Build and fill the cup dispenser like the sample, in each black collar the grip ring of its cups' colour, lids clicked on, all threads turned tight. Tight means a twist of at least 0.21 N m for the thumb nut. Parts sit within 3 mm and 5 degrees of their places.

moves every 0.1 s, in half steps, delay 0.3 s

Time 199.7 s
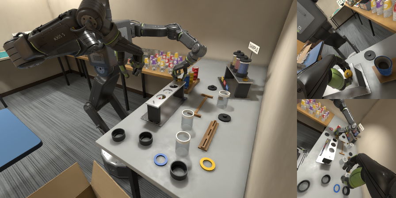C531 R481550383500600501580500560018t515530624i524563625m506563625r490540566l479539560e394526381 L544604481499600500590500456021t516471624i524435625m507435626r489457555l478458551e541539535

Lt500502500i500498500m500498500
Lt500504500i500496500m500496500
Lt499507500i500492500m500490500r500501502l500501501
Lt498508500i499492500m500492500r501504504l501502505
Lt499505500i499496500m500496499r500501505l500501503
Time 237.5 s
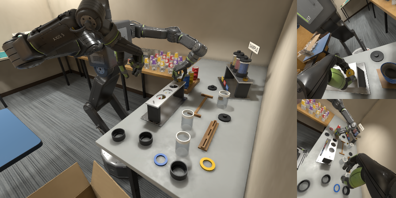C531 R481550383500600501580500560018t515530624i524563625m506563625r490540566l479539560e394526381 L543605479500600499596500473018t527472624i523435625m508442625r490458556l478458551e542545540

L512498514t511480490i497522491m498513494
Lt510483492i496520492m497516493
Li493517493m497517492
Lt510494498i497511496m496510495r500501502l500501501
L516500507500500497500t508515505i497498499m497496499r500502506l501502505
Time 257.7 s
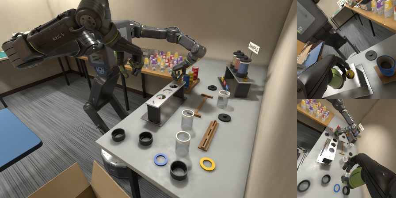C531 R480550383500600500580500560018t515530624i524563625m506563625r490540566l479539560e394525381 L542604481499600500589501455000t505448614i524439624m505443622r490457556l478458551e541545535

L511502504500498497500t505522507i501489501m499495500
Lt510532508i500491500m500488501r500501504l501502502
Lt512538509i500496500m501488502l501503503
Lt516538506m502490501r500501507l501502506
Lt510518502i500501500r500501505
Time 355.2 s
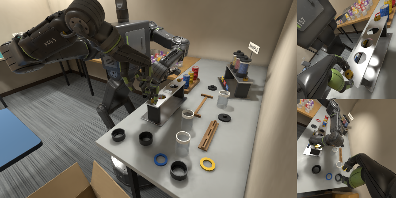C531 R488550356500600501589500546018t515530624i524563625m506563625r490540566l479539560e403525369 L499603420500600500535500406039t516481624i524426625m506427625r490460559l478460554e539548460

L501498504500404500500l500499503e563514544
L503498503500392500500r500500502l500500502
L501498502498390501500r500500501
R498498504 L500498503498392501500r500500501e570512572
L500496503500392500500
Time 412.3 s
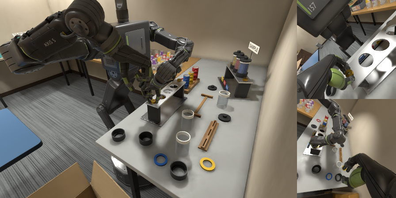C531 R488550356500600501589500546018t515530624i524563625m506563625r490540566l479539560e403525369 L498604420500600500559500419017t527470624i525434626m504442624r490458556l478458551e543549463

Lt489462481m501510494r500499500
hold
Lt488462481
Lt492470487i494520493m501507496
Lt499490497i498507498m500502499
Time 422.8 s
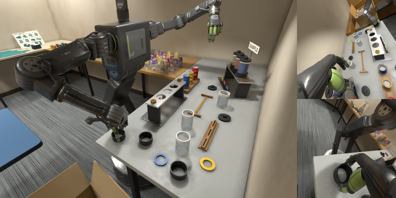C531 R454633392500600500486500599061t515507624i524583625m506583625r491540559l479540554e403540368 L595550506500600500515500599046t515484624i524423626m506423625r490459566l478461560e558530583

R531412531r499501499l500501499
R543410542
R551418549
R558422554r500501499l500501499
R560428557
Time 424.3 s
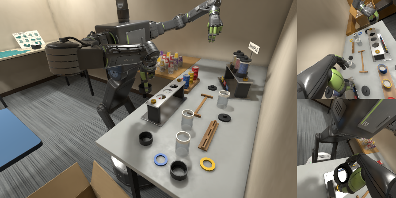C531 R495584430499600500486500599061t515507624i524583625m506583625r490542556l478542551e447525362 L595550506500600500515500599046t515484624i524423626m506423625r490459566l478461560e558531583

R576512570e607498544
R577520571e605508551
R575524568e597514557
R571526566e585516559
R560532557
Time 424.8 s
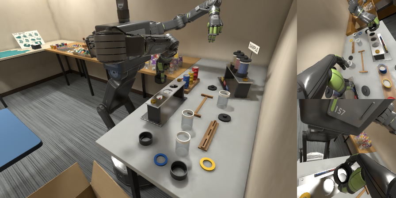C531 R516584450498600500486500599061t515507624i524583625m506583625r490542556l478542551e478524373 L595550506500600500515500599046t515484624i524423626m506423625r490459566l478461560e558530583

R546538543
R525546524499500498500
R507544505
R499528498
R496510498
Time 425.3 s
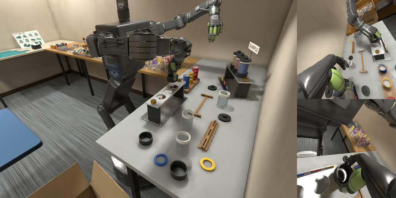C531 R533593466498600500486500599061t515507624i524583625m506583625r490542556l478542551e494530386 L595550507500600500515500599046t515484624i524423626m506423625r490459566l478461560e558530583

hold
hold
hold
hold
hold
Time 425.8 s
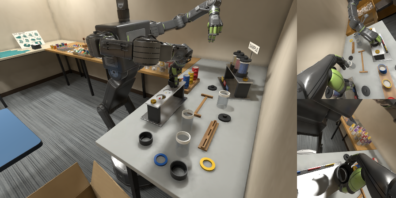C531 R533599466499600499486500599061t515507624i524583625m506583625r490542556l478542551e495532386 L595550506500600500515500599046t515484624i524423626m506423625r490459566l478461560e558530583

hold
hold
R496498498
hold
hold
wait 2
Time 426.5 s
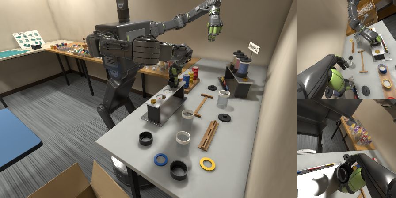C531 R533599466499600499486500599061t515507624i524583625m506583625r490542556l478542551e495532386 L595550506500600500515500599046t515484624i524423626m506423625r490459566l478461560e558530583

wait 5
R498500501502500493500
R498504504503500487500
R499506506503500485500e496496495
R499504506503500485500 Le502500499
R500506503
R496510501t503523498r500501500
R494502499
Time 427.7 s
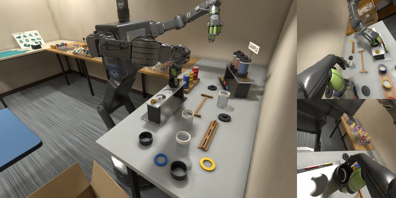C531 R534599467508600501486500599061t515507624i524583625m506583625r490542556l478542551e493532384 L595549506500600500515500599046t515484624i524423626m506423625r490459566l478461560e558530583

R492500499e499494498
R490500498e500492500
R492500499500500503500
R497500500499500511500t500523498
R503502500498500517500
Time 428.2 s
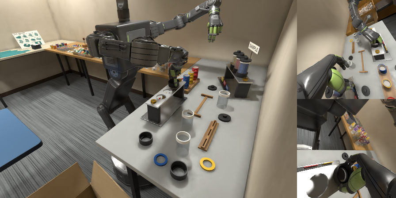C531 R533601467510600502486500599061t516507625i524583625m506582625r490543556l478542551e493532384 L595550506500600500515500599046t515484624i524423626m506423625r490459566l478461560e558530583

R506504501499500514500
R504506499498500510500
R502502499
hold
R497498500500500500500
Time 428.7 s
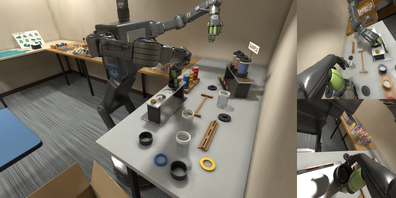C531 R534602467500600500486499599061t515507624i524583625m506582625r490543556l478542551e496535387 L595550507500600500515500599046t515484624i524423626m506423625r490459566l478461560e558530583

hold
Rt501518499i499491499m500493499
Rt500506500i500497500m500497500
R497496500t500499500i500501500m500501500
Rt500497500i500503500m500503500
Rt500495500i500505500m500505500
Rt500488500i500515500m500515500r500499502l500498504
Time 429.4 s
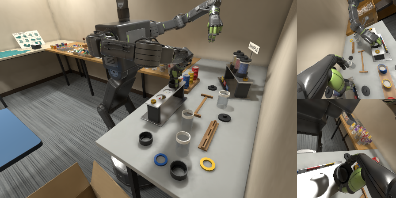C531 R534603467498600500486500599062t515506624i524583625m506583625r490543556l478542551e496535387 L595550506500600500515500599046t515484624i524423626m506423625r490459566l478461560e558530583

Rt500492500i500511500m500512500r500498506l500499503
Rt500497500m500508500r500499504l501498506
Rr500499503
Rr500500502l500500503
R499492498l500500502
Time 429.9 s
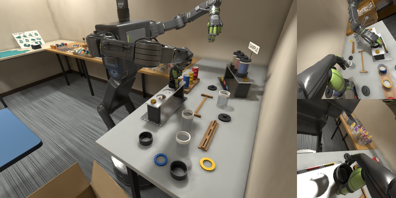C531 R534603467498600500486500599087t515495625i524597625m506597625r490541560l478540554e496535387 L595550506500600500515500599046t515484624i524423626m506423625r490459566l478461560e558530583

R497474497r500500502l500500502
R494454492r500500502
R477444469500502500500
R463444443500506500500r500500502e449466454
R452460420502508499500e429474442
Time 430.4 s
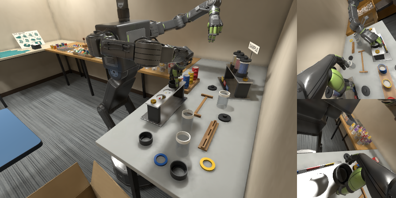C531 R534599467498600500486500599086t515497625i524597625m506597626r490541563l478539559e495532386 L595550506500600500515500599046t515484624i524423626m506423625r490459566l478461560e558530583

R446476410500508500500e416486440
R445490408500508500500r500499501e410494445
R445496408500508500500e408502452
R445498408500508500500e402506457
R446500410498508501500e404508466
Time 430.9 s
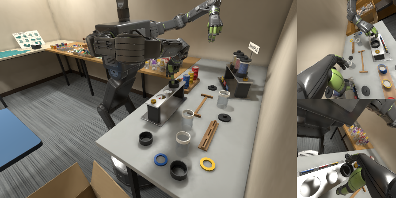C531 R524589448499600500492500600086t515497625i524597625m506597626r490541565l479539559e475526371 L595550506500600500515500599046t515484624i524423626m506423625r490459566l478461560e558531583

R446500407498508501500e403506474
R445500405500508500500e401508481
R443502407500508500500e402510488
R445502408498508501500e407512494
R445504408498508501500e412510500
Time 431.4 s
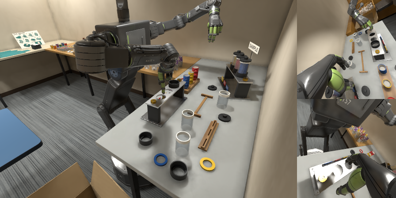C531 R510589423500600500500500600086t515497625i524597625m506597626r490540566l479539559e447528361 L595550506500600500515500599046t515484624i524423626m506423625r490459566l478461560e558531583

R446506407500508500500e421510506
R447512409500508500500e430510509
R450524414498508501500
R458548431498506501500
R469572450497504500500
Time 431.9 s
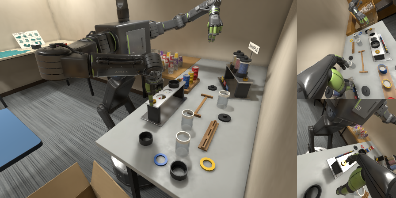C531 R496590398500600501508499600086t515497625i524597625m506597626r490540566l479539559e423531362 L595549506500600500515500599046t515484624i524423626m506423625r490459566l478461560e558530583

R483588473
R493596488
R499586498500500500500e522520495
R498566501e520516496
R497536503e516508497
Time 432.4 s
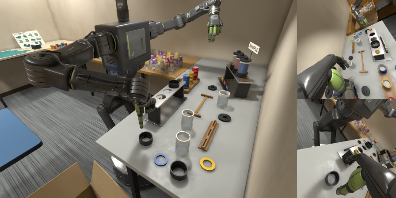C531 R488606383500600500512500599086t515497625i524597625m506597626r490540566l479539559e418536363 L595550506500600500515500599046t515484624i524423626m506423625r490459566l478461560e558531583

R497512503e504500499
Re500500500
hold
hold
hold
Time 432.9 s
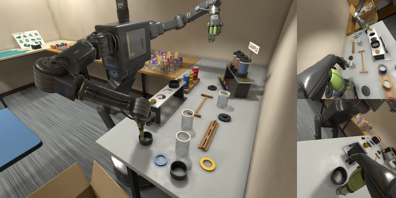C531 R488621383500600500512500599086t515497625i524597625m506597626r490540566l479539559e422540362 L595550506500600500515500599046t515484624i524423626m506423625r490459566l478461560e558531583

hold
hold
R500498500
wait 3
R502516506
R508534509
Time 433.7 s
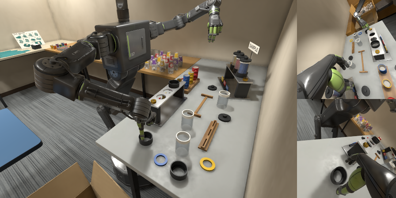C531 R488621383500600500512500599086t515497625i524597625m506597626r490540566l479539559e422540362 L595550506500600500515500599046t515484624i524423626m506423625r490459566l478461560e558531583

R506542508
R503540503
R500536500
R498530501
R498516501
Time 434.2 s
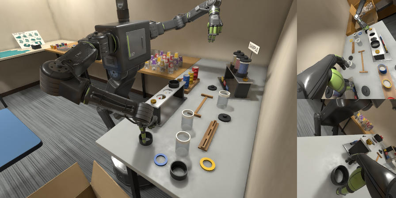C531 R489629384500600500512500599086t515497625i524597625m506597626r490540566l479539559e426543362 L595550506500600500515500599046t515484624i524423626m506423625r490459566l478461560e558531583

R497504500
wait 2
R498500501t500503500i500495500m500495500
R497502500
Rt500503500i500495500
Rt500503500i500495500m500495500
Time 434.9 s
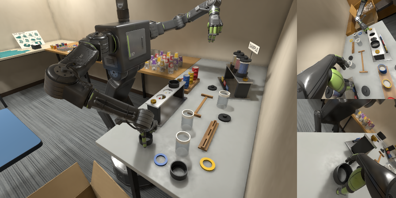C531 R489633384500600500512500599085t515497625i524597625m506597626r490540566l479539559e428545362 L595550506500600500515500599046t515484624i524423626m506423625r490459566l478461560e558531583

Ri500495500m500495500
Rt500503500i500495500m500495500
Ri500495500m500495500
Rt500502500i500495500m500495500
Rt500502500i500495500m500495500
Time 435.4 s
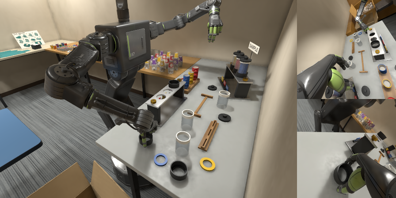C531 R489634384500600500512500599072t515502625i524588625m506589626r490540566l479539559e428546362 L595550506500600500515500599046t515484624i524423626m506423625r490459566l478461560e558531583

Rt500502500i500495500m500495500
Rt500498500i499500500m500495500
Rt500499500i499500500m500499500
Rt500509500i499496500m500497499r500500499
Rt501520499i500491499m500494498r500500497l500500497
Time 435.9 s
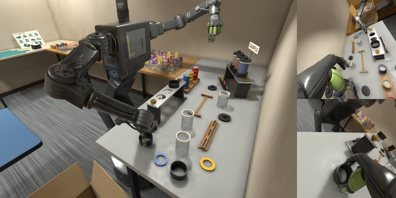C531 R489634384500600500512500599064t515503625i524582625m506582626r490540566l479539559e428546362 L595550506500600500515500599046t515484624i524423626m506423625r490459566l478461560e558531583

Rt501524499i500489499m500491498l501500497
Ri499489499m500490498r500500497
Rt501522499i499487499m500488498r500500497l501501498
Rl500500498
Rr500500497l500500498
R498492501t501523498r500500497l500500498
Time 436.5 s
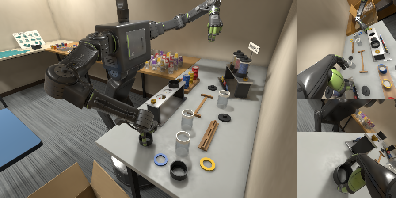C531 R489634384500600500512500599061t515505625i524582625m506581625r490540563l479539556e428546362 L595550506500600500515500599046t515484624i524423626m506423625r490459566l478461560e558531583

R498472501
R497448500r500501498l500501498
R497420500e477468501
R498400501e477458501
R500392503r499501499l500501499
R501394507
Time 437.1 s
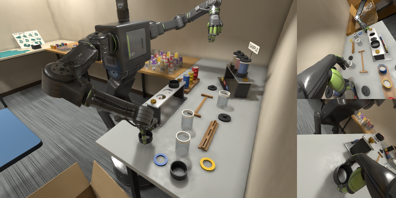C531 R489626384500600500512500599061t515505625i524581626m506580625r491540558l479540553e424541362 L595550506500600500515500599046t515484624i524423626m506423625r490459566l478461560e558531583

R508398519500498500500
R516406538501494502500t502523499r500501499
R527428564501490502500
R536452581500488500500e550476492
R541472593500488500500
